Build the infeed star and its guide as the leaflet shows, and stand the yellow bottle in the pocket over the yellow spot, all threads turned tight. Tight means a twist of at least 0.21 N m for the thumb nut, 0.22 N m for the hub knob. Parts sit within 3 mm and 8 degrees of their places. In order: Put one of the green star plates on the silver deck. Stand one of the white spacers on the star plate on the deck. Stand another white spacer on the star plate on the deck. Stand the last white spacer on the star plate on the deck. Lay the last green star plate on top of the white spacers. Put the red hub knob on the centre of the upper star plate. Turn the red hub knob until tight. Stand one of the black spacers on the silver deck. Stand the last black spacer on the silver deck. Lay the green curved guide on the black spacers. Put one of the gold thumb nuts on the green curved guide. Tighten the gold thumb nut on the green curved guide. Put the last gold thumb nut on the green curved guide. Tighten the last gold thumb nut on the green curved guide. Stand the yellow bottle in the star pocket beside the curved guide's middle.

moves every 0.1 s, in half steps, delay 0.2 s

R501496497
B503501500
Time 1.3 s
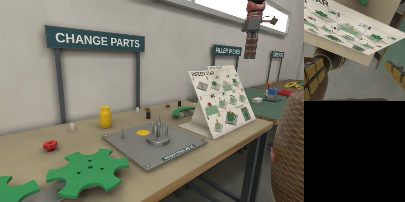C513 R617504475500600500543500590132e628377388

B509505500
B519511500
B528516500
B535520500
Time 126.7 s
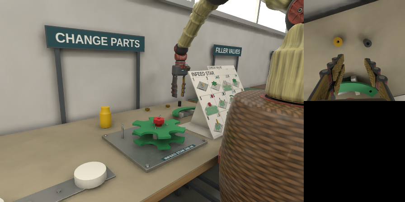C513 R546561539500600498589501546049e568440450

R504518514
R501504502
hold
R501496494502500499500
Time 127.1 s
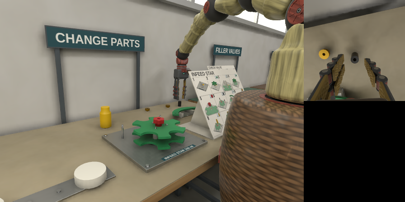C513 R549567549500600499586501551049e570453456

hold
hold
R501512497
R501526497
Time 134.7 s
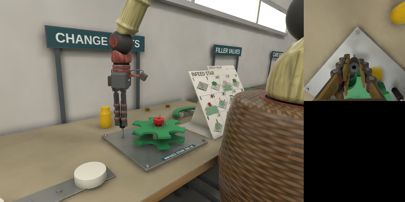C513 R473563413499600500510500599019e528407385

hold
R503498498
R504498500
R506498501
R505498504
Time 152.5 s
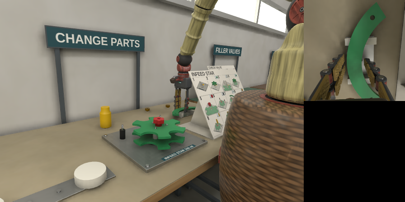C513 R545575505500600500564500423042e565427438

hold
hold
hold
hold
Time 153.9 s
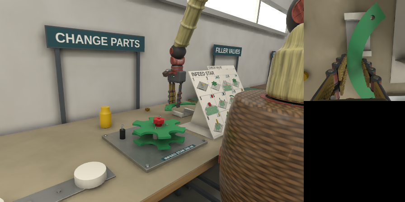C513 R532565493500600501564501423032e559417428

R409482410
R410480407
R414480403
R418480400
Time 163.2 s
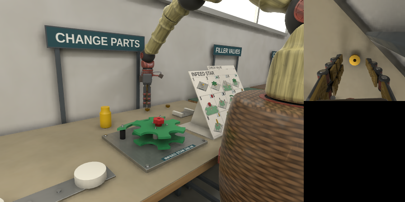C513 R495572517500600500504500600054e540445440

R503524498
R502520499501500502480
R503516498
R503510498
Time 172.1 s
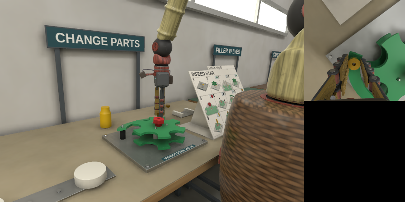C513 R510564444500600500501500400027e547405402

R501500497501572502500
hold
R502496499
R502494499500500500500
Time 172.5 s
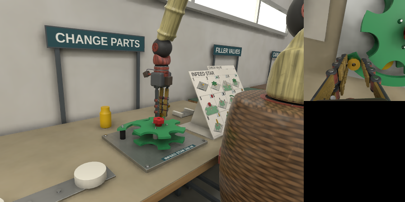C513 R510564444500600500442500419035e547405403

hold
hold
hold
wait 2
R502498499
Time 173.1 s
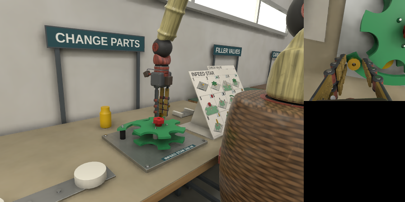C513 R510564444500600500442500419038e547405403

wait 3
R502486499500484500500
R502476499500464500500
R502478499500432500500
R501490497500406500500
R501496497500392500500
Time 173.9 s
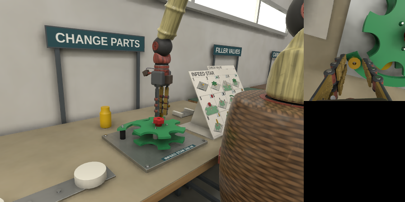C513 R510562444499600500452500412038e548404402

R499496498500390500500
R502496499500390500500
R502496499500390500500
R503498498500390500500
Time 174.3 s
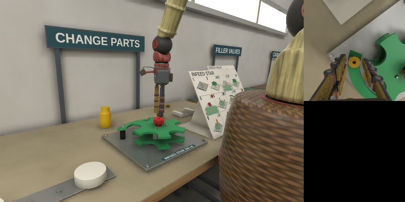C513 R510561444500600500521500402038e548403401

R501498497500388500500
R501498497500388500500
R501496497500388500500
R502496499500390500500
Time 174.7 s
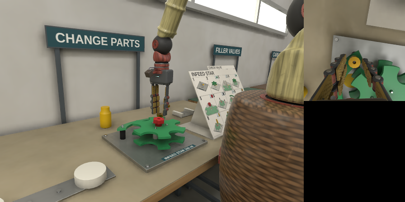C513 R510561444500600500584500445038e548403401

R502496499500390500500
R502498499500390500500
R501498497500388500500
R501496497500388500500
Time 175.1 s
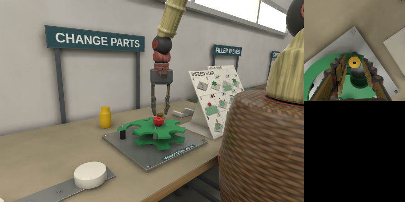C513 R510561444500600501598500521038e548403401

R502496499500390500500
R502496499500390500500
R502498499500390500500
R501496497500388500500
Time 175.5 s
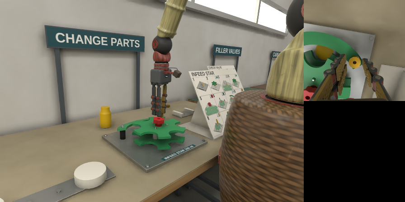C513 R510561444500600501554500584038e548403401

R501496497500388500500
R501496497500388500500
R502498499500390500500
R502498499500390500500
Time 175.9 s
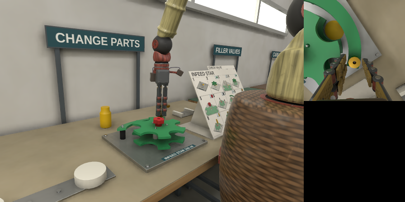C513 R510561444500600500478500598038e548403401

R502496499500390500500
R501496497501388502500
R501496497501388502500
R502498499500390500500
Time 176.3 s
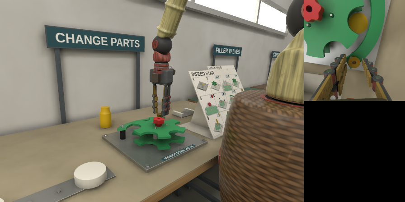C513 R510561444500600500416500554038e548403402

R502498499500394500481
R501506497500418500500
R501514497500454500500
R501512497500518500500
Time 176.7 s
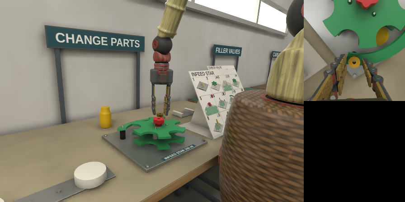C513 R510561444500600500402500479038e548403402

R503502498500578500500
R503496498500610500500
R501496497500618500500
R501496497500618500500
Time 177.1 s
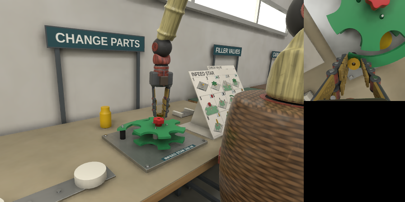C513 R510564444500600500401500484028e547405403

R501496497500616500500
R501496497500616500500
R501496497500618500500
R501496497500618500500
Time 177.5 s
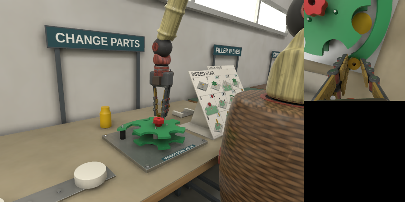C513 R510564444500600500421499562027e547405403

R501496497500616500500
R501496497500616500500
R501496497500618500500
R500496496500618500500
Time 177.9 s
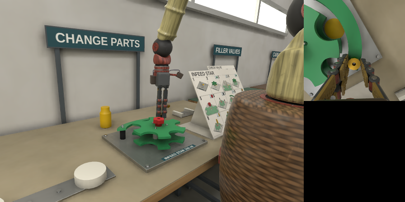C513 R511564444500600500492500600027e547405403

R498496497500616500500
R499496498500616500500
R499496498500618500500
R499496498501618502500
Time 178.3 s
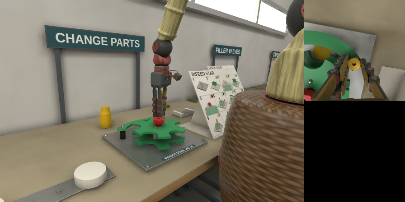C513 R511564444500600500568500573027e547405403

R499496498501616502500
R499496498500616500500
R499496498500618500500
R499496498500618500500
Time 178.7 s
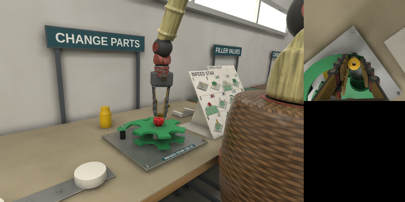C513 R511564444500600500600500509027e547405403

R499496498500616500500
R500496500500616500500
R500496500500618500500
R500496500500618500500
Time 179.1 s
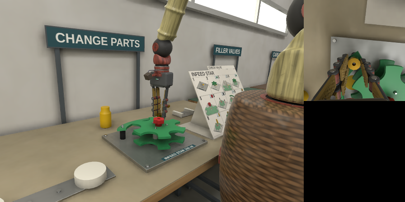C513 R511564444500600500574500433027e547405403

R500496500500616500510
R500496500500616500500
R502496499500610500500
R502496499500572500500
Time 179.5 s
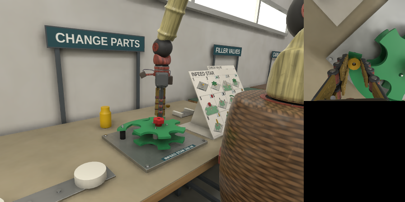C513 R510564444499600500490500400027e547405403

hold
hold
hold
hold
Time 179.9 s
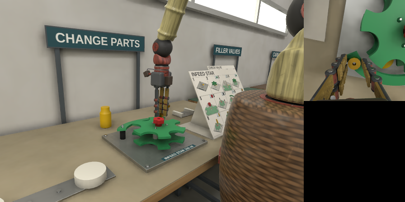C513 R510564444499600500442500419037e547405403

hold
R501486497500486500500
R501478497500466500500
R501480497502432499500
R502490496502406499500
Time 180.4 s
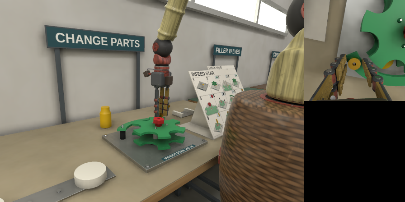C513 R510563444499600500444500417037e547404403

R500496500500392500500
R500498500500390500500
R502498499500390500500
R501496497500390500500
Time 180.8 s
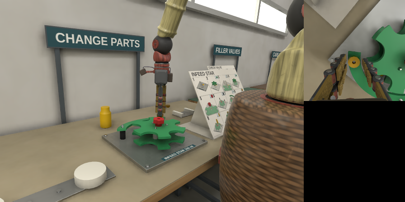C513 R510561444500600501500501400037e548403401

R502496499500388500500
R502496499500388500500
R502496499500390500500
R501496497500390500500
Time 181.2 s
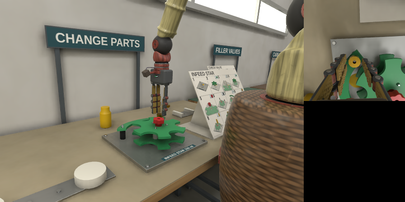C513 R510561444500600501571501430037e548403401

R501496497500390500500
R501498497500388500500
R502498499500388500500
R502498499500390500500
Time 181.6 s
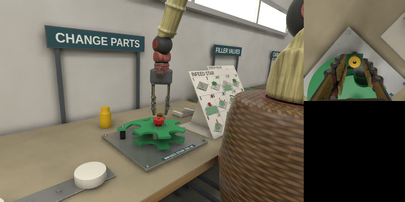C513 R510561444499600501600501491037e548403401

R502496499500390500500
R502496499500390500500
R502496499500388500500
R501496497500388500500
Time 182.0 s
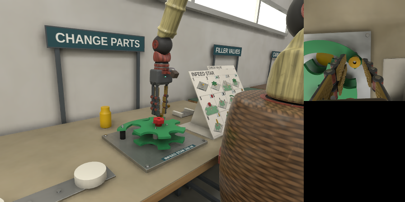C513 R510561444500600500570500571037e548403402

R501496497500390500500
R501498497501390502500
R502498499501390502500
R502496499500388500500
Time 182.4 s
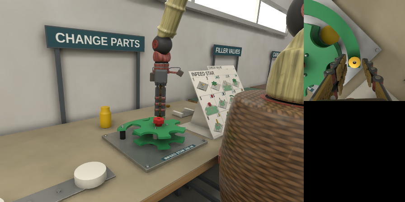C513 R510561444500600500499500600037e548403402

R502496499502388499500
R501498497500390500500
R502498496500390500500
R501496497500390500500
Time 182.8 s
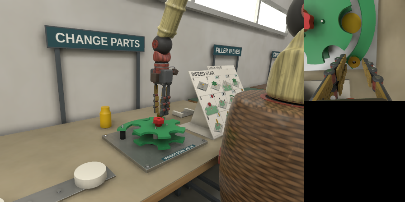C513 R510561444500600500428500569037e548403402

R501496497501390502500
R501498497500394500481
R502506499500416500500
R502514499500452500500
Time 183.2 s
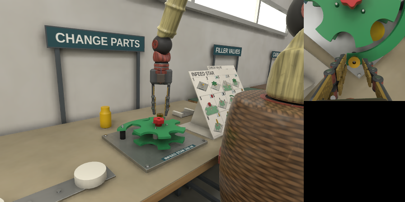C513 R510561444500600500400500499037e548403401

R502514499500520500500
R502504496500580500500
R502498496500610500500
R502496496501616502500
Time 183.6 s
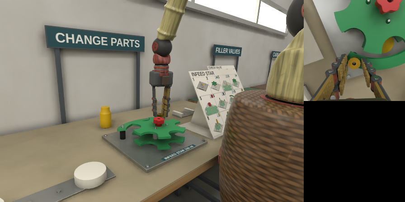C513 R510563444500600500408500462033e547405403

R502496496500618500500
R502496496500618500500
R501496497500618500500
R501496497500616500500
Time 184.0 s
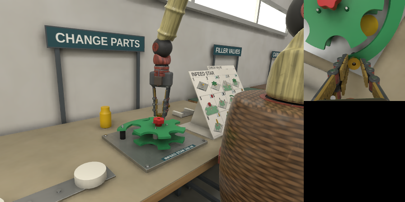C513 R510564444500600500411499545027e547405403

R501496497500616500500
R500496496500616500500
R500496496500618500500
R500496496500618500500
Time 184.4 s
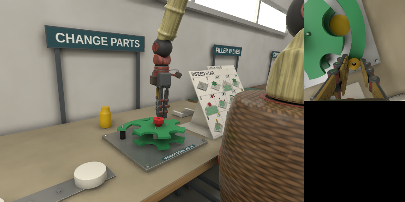C513 R511564444500600501473499596027e547405403

R500496496500616500500
R501496497500616500500
R499496498501618502500
R499496498501618502500
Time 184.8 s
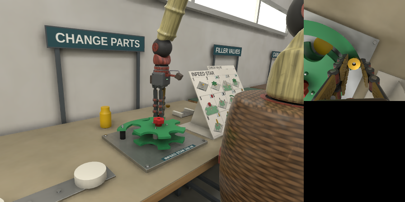C513 R511564444500600500553500585027e547405403

R499496498500616500500
R499498498500616500500
R499498498501616502500
R499498498501618502500
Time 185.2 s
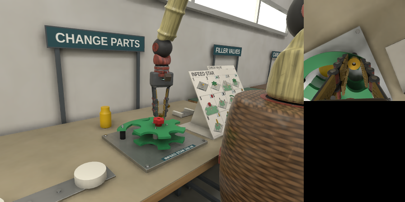C513 R511564444500600500596500528027e547405403

R499498498500618500500
R499498498500616500500
R500498500502616499500
R500498500502618499500
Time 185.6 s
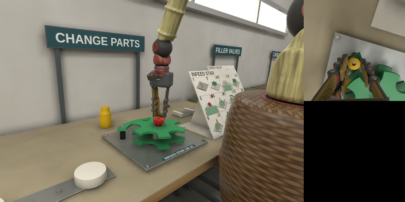C513 R511564444500600500580500440027e547405403

R500498500500618500500
R500498500501616502510
R502498499501616502500
R502498499500610500500
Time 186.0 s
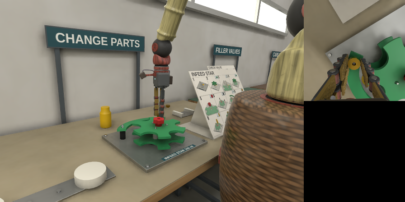C513 R510564444500600500509500400027e546405403

R502498499500572500500
hold
hold
hold
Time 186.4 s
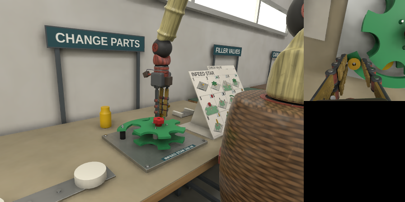C513 R510564444500600500442500418037e546405403

hold
hold
R501484497500502500500
R501474497500496500500
